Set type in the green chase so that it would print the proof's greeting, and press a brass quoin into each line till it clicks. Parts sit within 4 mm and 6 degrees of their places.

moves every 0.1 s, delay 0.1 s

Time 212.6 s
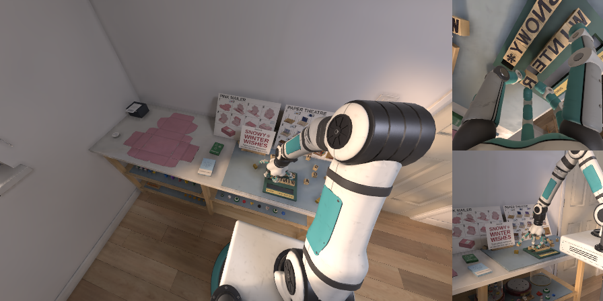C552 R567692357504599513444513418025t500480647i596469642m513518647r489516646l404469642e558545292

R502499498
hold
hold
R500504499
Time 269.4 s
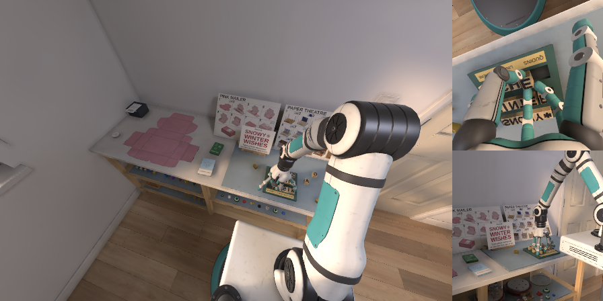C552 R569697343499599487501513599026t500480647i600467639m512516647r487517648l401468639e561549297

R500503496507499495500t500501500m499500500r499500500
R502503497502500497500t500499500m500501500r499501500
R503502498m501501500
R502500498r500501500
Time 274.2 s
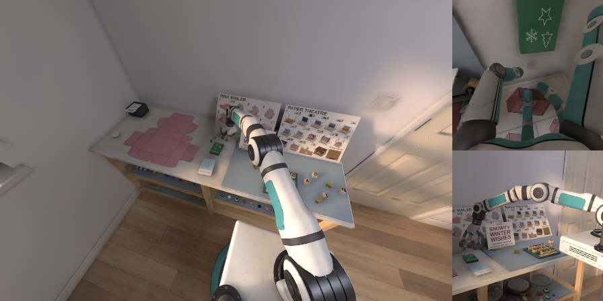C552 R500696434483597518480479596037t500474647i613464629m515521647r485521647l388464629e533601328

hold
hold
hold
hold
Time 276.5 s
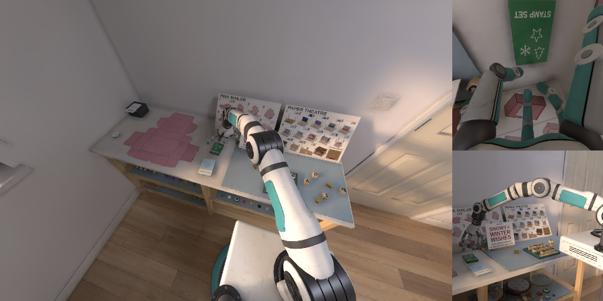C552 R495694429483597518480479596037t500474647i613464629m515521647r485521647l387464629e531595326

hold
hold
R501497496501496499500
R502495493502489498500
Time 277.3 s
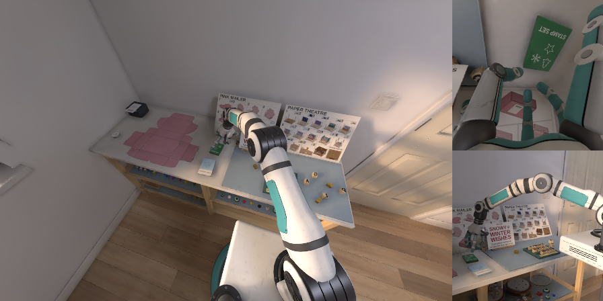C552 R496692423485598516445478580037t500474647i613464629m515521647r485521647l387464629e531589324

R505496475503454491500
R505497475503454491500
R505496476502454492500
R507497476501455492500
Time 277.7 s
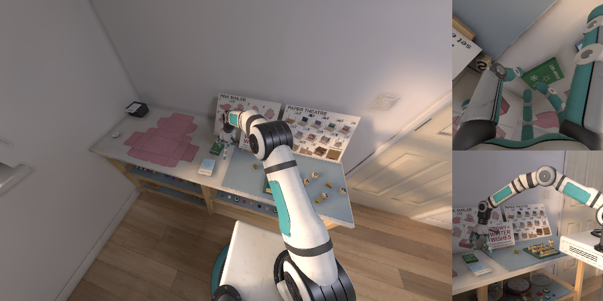C552 R498691413489599512404486526037t500474647i613464629m515521647r485521647l387464629e531580320

R514499480498458492500
R523501484495463492500
R536502488494472493500
R545504490493482494500
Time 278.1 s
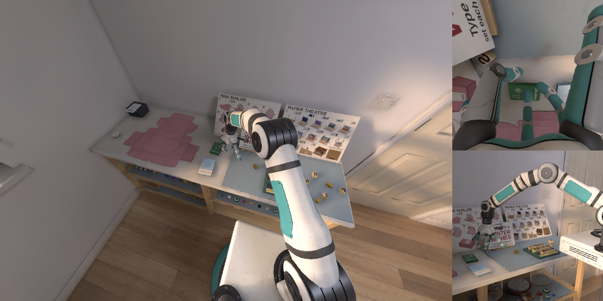C552 R506691405495600503405496468037t500474647i613464629m515521647r485521647l387464629e533576318

R544506490495490495500
R536509490
R522509493500499499500
R510509496
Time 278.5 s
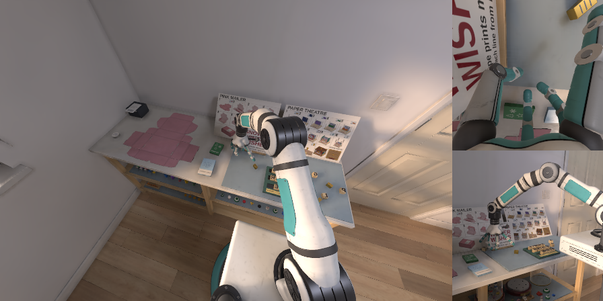C552 R523695401501600497410499456037t500474647i613464629m515521647r485521647l387464629e538576319

R502512497
R500514496
R500512496
R500508496
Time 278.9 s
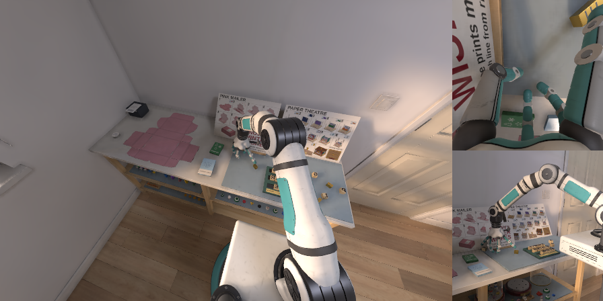C552 R524700400501600497410500456037t500474647i613464629m515521647r485521647l387464629e539577320

R500503497
hold
hold
R500499496
R501499493
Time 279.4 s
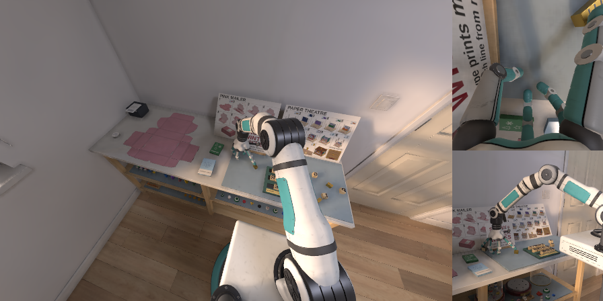C552 R524702400501600497410500456037t500474647i613464629m515521647r485521647l387464629e539578321

R501498491
R502498488
R502499483
R502499478l501500501
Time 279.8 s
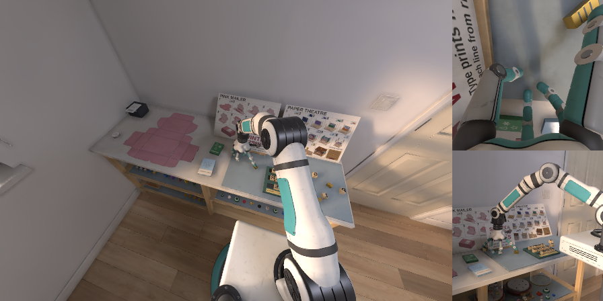C552 R524702396501600497410500456037t500474647i613464629m515521647r485521647l387464629e539575319

R502499475499500500500l501500502
R503499477l502500502
R502500485l503501503
R501499494l501500501
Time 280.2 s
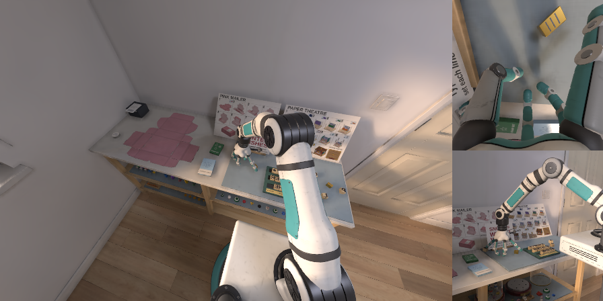C552 R525702387501600497410500456037t500474647i613464629m515521647r485521647l385463627e539569316

R501495501l499500499
R501492504
R501490504
R501490503
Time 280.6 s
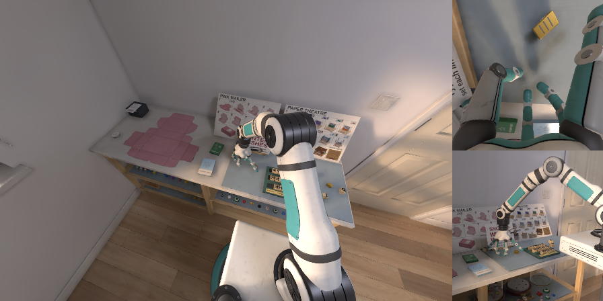C552 R525701387501600496410499456037t500474647i613464629m515521647r485521647l387463629e539569315

hold
hold
R501499499
Rl501500500
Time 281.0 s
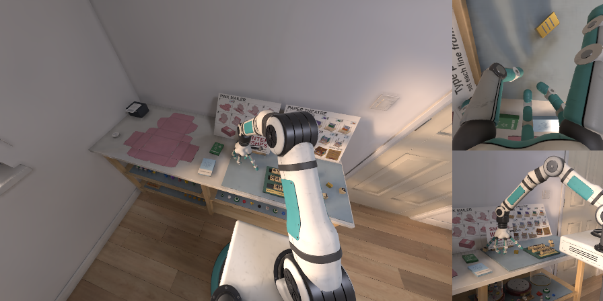C552 R525698388501600496410499456037t500474647i613464629m515521647r485521647l387464629e540568315

R501498499
R500494499
R501489497500498500500
R504482492501492501500l500500501
R508478485501484501500l499500500
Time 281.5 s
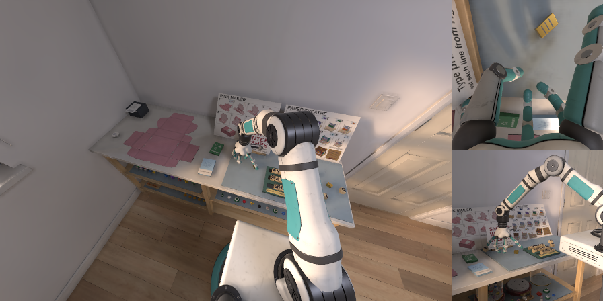C552 R525696388501600496411499455037t500474647i613464629m515521647r485521647l388464629e540567314

R512478477502474501500
R515482472502468501500
R513488476501473501500
R508494484500483500500
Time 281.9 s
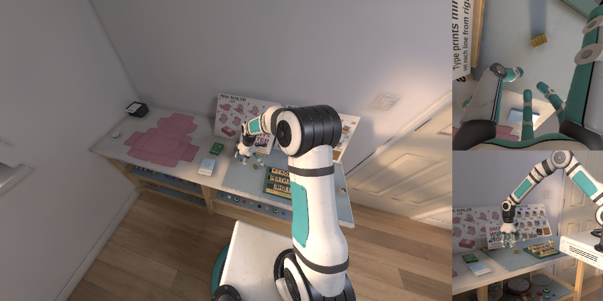C552 R530688379500600499431500427037t500474647i613464629m515521647r485521647l388464630e543556305

R504497493500492500500l498499498
hold
hold
R500499498500500500500l500500499
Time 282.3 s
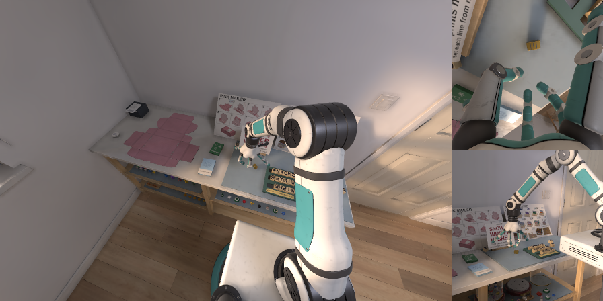C552 R532686376500600500444500417037t500474647i613464629m515521647r485521647l388464630e544554302

R499499498
R493498500500499501500
R483497501501497503500
R467495502501495505500l499500500
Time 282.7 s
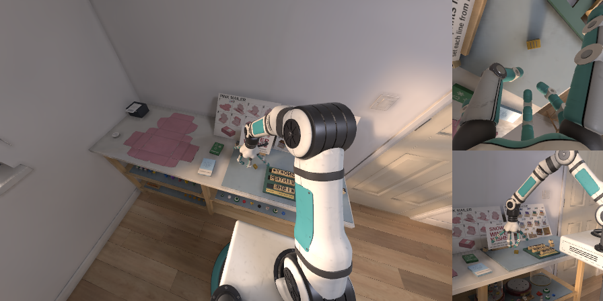C552 R530686376499600500444499417037t500474647i613464629m515521647r485521647l388464629e544554302

R454492504501493506500l500500501
R447492507502492507500l500500501
R447493512502492508500
R455496523502493508500
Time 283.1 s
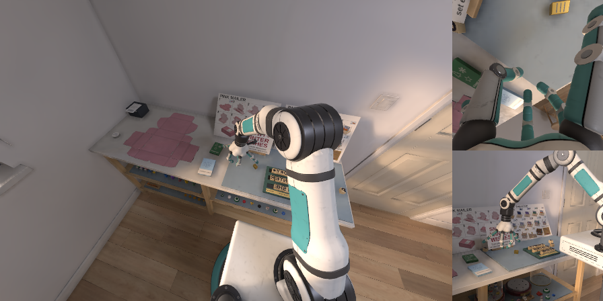C552 R512684378491600501453497412037t500474647i613464629m515521647r485521647l387463629e538555302

R464500536502494507500
R473504548502494507500
R479506554502494506500
R484506554502495505500
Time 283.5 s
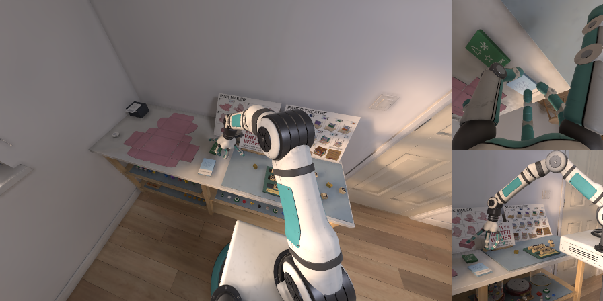C552 R495684393481598502462495407037t500474647i613464629m515521647r485521647l388464630e533565311

R485506551503496505500
R488505544503497504500
R491504536502497504500
R493503532502497504500
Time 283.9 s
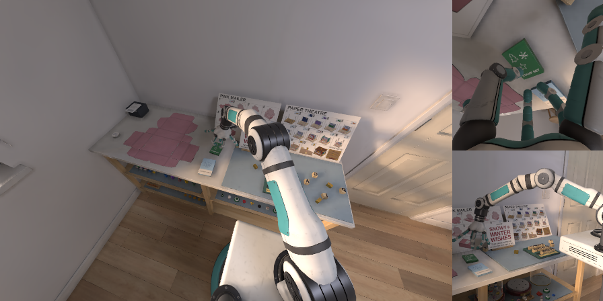C552 R488687414475597503469495405037t500474647i613464629m515521647r485521647l388464630e531585322

R500503527502498503500
R513503519502498502500
R522501509
R522499500
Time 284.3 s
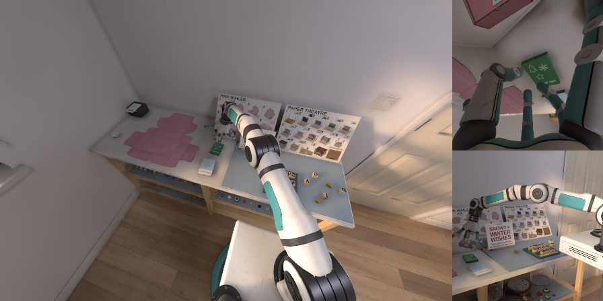C552 R488689426471596503473495404037t500474647i613464629m515521647r485521647l388464630e532603328

R516502495
R508508494
R502512495
R500510496
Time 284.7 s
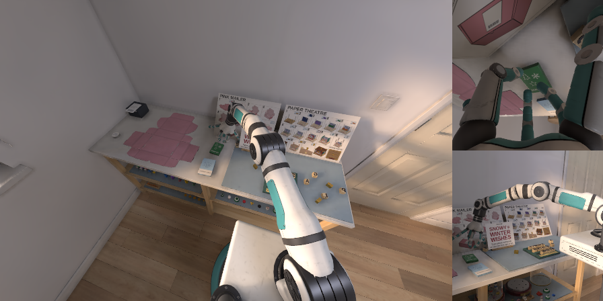C552 R494691426470595504473496404037t500474647i613464629m515521647r485521647l388464630e535600328

R500506496
R500502497500500501500
hold
hold
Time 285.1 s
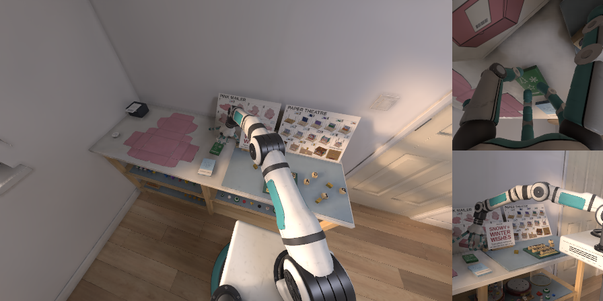C552 R494694425470595504474495404037t500474647i613464629m515521647r485521647l388464630e535600328

hold
R498499498
R495499497
R493498497
R493498497
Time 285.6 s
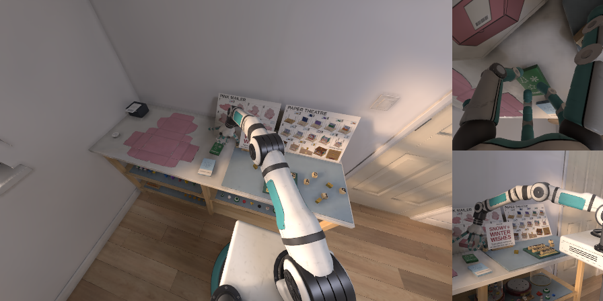C552 R493694425470595504473495404037t500474647i613464629m515521647r485521647l388464630e534601328

R494499496
R494499494
R494498494
R495498493
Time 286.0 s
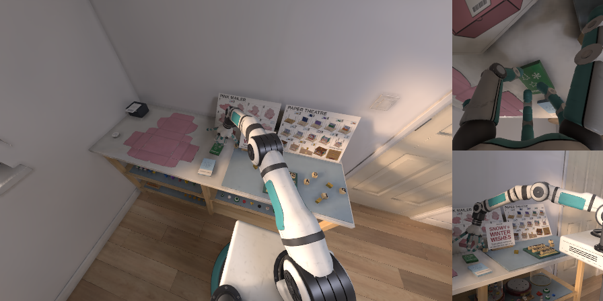C552 R490695423470595504474495404037t500474647i613464629m515521647r485521647l388464630e533600328

R495498492
R495498492
R496499491
R496498491
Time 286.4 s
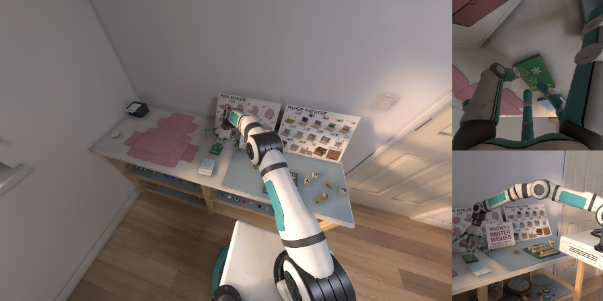C552 R488694421470595504473495404037t500474647i613464629m515521647r485521647l388464630e531597327

R496498490
R497499488
R498498487
R500498487
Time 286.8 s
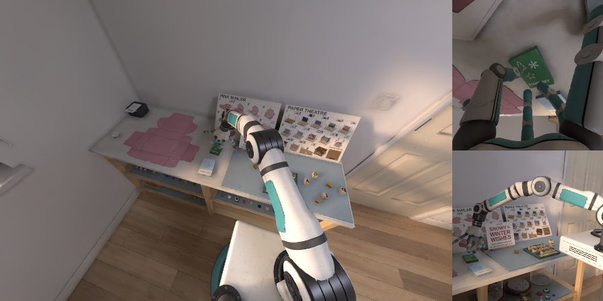C552 R486694417470595504473495404037t500474647i613464629m515521647r485521647l388464630e531592325

R501498485
R502499484
R503499483
R504498484
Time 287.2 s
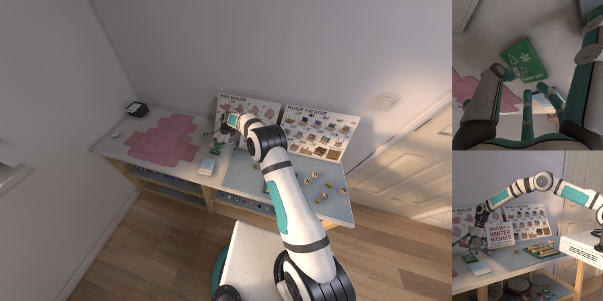C552 R486694411470595504473495404037t500474647i613464629m515521647r485521647l388464630e531586322

R503495491
R501491500
R501488503
R501486503
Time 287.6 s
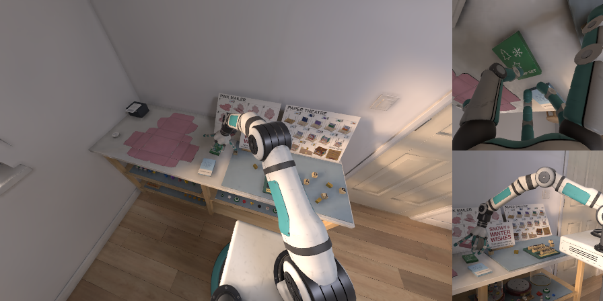C552 R487693408470595504473495404037t500474647i613464629m515521647r485521647l388464630e531582321

R501489501
hold
hold
hold
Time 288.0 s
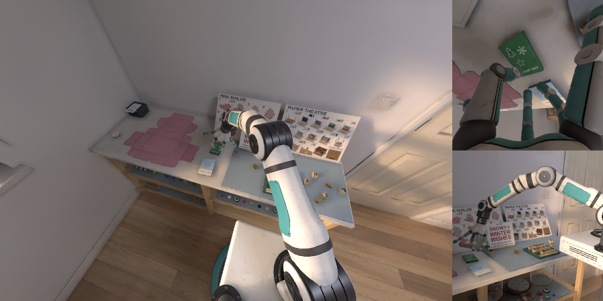C552 R487689409470595504473495404037t500474647i613464629m515521647r485521647l388464630e531581320

R502498497498506499500
R503498495496514499500
R504499493492526499500
R506499491489537499500
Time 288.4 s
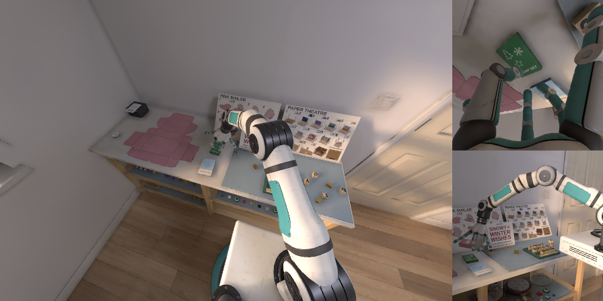C552 R487689408471596504460492409037t500474647i613464629m515521647r485521647l388464630e531580320

R508499490487544499500
R508498489487547499500
R508499489487548499500
R508499489488549498500
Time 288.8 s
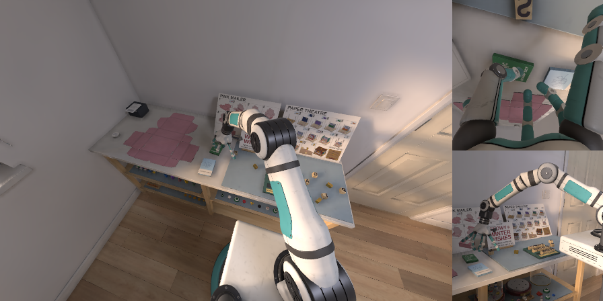C552 R491689404475597503413479455037t500474647i613464629m515521647r485521647l388464630e532576318

R508499489488549498500
R508498488488549499500
R508498489489549499500
R508498489490549498500
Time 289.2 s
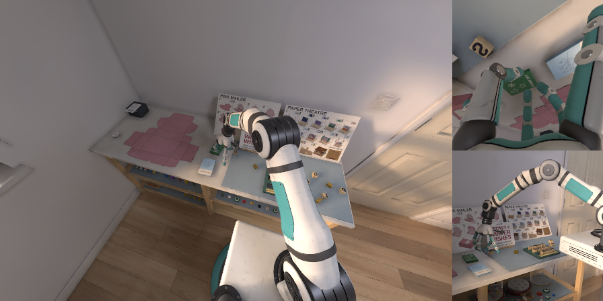C552 R494689400479598503406479528037t500474647i613464629m515521647r485521647l388464630e532573316

R508499489490549498500
R508499490491549498500
R510500493491549498500
R510500497492550498500
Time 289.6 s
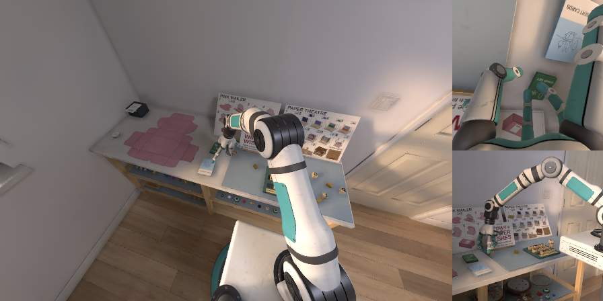C552 R497689396484599502449490586037t500474647i613464629m515521647r485521647l388464630e532570314

R512500501492550498500
R513500504493550498500
R513501506494550498500
R513501506495550498500
